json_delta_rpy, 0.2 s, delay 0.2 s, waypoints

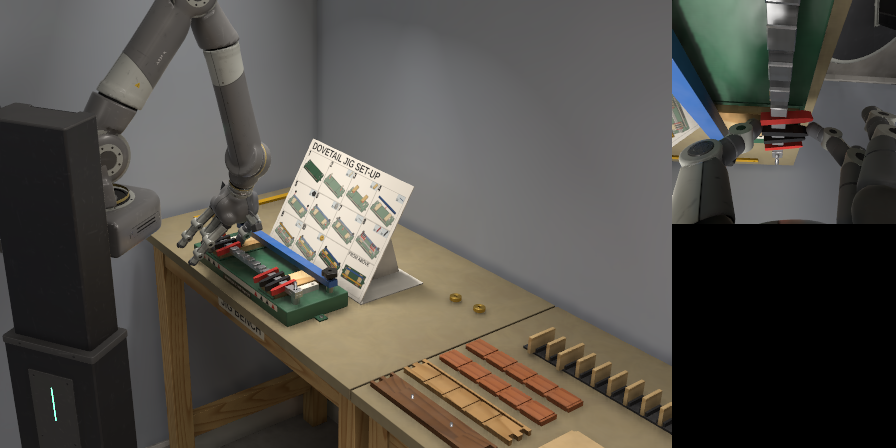R 386 -117 82, 21 36 -91, -85 52 1, 60, tips 0 -42 176, 30 107 170, 0 42 178, -30 107 170. Base. Camera -1443 -1157 1053, 85 35 -40, 38 -92 0

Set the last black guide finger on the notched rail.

{"arm": {"position": {"x": 0.0, "y": 0.0, "z": -4.0}, "rotation": {"roll": 0.7, "pitch": 0.3, "yaw": -0.1}, "grip": 0.30, "thumb": {"thumb_x": 0.0, "thumb_y": 1.2, "thumb_z": -0.1}, "index": {"index_x": 0.0, "index_y": 7.0, "index_z": -4.0}, "middle": {"middle_x": 0.0, "middle_y": -3.8, "middle_z": 0.0}, "ring": {"ring_x": 0.0, "ring_y": 8.0, "ring_z": -4.4}}}
